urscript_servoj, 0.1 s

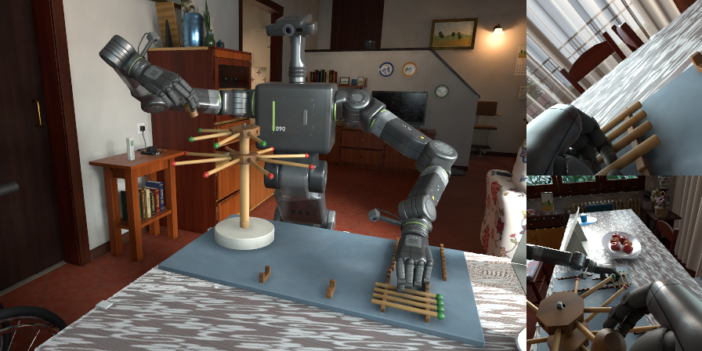R joints 98 44 -68 63 136 -94 -13, 489 -200 410, -51 39 -76, 53 84 8, 30, tips 15 25 125, 24 70 125, 6 69 126, -10 43 56, -22 42 51. L joints 46 54 -58 77 37 -21 34, 621 372 19, 36 -4 -93, -93 11 -36, 0, tips 18 -36 106, 19 -56 107, 7 -44 70, -10 -40 62, -21 -39 56. Torso joints 272. Base. Camera 1423 279 476, -93 -27 -24, -28 96 1
servoj([1.7186, 0.7716, -1.1914, 1.1070, 2.3731, -1.6454, -0.2248]) # right
rq_move(177) # right
set_thumb([0.015, 0.025, 0.125]) # right
set_index([0.024, 0.070, 0.125]) # right
set_middle([0.006, 0.069, 0.126]) # right
set_ring([-0.010, 0.043, 0.056]) # right
set_little([-0.022, 0.042, 0.051]) # right
servoj([0.7977, 0.9480, -1.0119, 1.3490, 0.6539, -0.3653, 0.5860]) # left
rq_move(255) # left
set_thumb([0.018, -0.036, 0.106]) # left
set_index([0.019, -0.056, 0.107]) # left
set_middle([0.007, -0.044, 0.070]) # left
set_ring([-0.010, -0.040, 0.062]) # left
set_little([-0.021, -0.039, 0.056]) # left
set_torso([0.272])
set_base([0.000, 0.000, 0.0000])

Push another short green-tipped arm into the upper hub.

rq_move(215) # right
set_thumb([0.016, 0.037, 0.122]) # right
set_index([0.023, 0.064, 0.124]) # right
set_middle([0.006, 0.064, 0.124]) # right
servoj([0.7989, 0.9470, -1.0138, 1.3467, 0.6558, -0.3654, 0.5843]) # left
set_thumb([0.019, -0.041, 0.103]) # left
set_index([0.020, -0.051, 0.105]) # left
set_middle([0.007, -0.044, 0.067]) # left
set_ring([-0.010, -0.040, 0.059]) # left
set_little([-0.020, -0.040, 0.054]) # left
set_base([0.000, 0.000, -0.0001])
